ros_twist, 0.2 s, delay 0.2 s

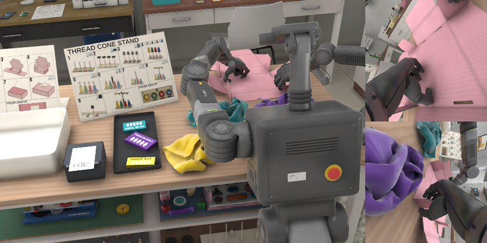R 581 -136 42, 52 0 -86, 1 100 0, 31, tips 15 22 125, 21 68 125, 4 68 125, -12 68 121, -28 70 109. L 749 38 0, 17 4 -98, -31 95 -1, 30, tips 16 -16 107, 16 -78 108, 6 -44 74, -10 -40 66, -22 -39 60. Base. Camera -812 390 856, 83 -5 -56, -10 -99 -5

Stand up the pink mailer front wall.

right_twist: {linear: {x: 0.000, y: 0.000, z: 0.000}, angular: {x: 0.00, y: 0.00, z: 0.00}}
right_gripper: {position: 0.019}
right_thumb: {thumb_x: 0.000, thumb_y: 0.012, thumb_z: -0.005}
right_index: {index_x: 0.000, index_y: -0.010, index_z: -0.003}
right_middle: {middle_x: 0.000, middle_y: -0.007, middle_z: -0.003}
right_ring: {ring_x: 0.000, ring_y: 0.000, ring_z: 0.000}
right_little: {little_x: 0.000, little_y: 0.000, little_z: 0.000}
left_twist: {linear: {x: 0.000, y: 0.000, z: 0.000}, angular: {x: 0.00, y: 0.00, z: 0.00}}
left_gripper: {position: 0.032}
left_thumb: {thumb_x: 0.000, thumb_y: 0.000, thumb_z: 0.000}
left_index: {index_x: 0.000, index_y: 0.000, index_z: 0.000}
left_middle: {middle_x: 0.000, middle_y: 0.000, middle_z: 0.000}
left_ring: {ring_x: 0.000, ring_y: 0.000, ring_z: 0.000}
left_little: {little_x: 0.000, little_y: 0.000, little_z: 0.000}
cmd_vel: {linear: {x: 0.000, y: 0.000}, angular: {z: 0.00}}
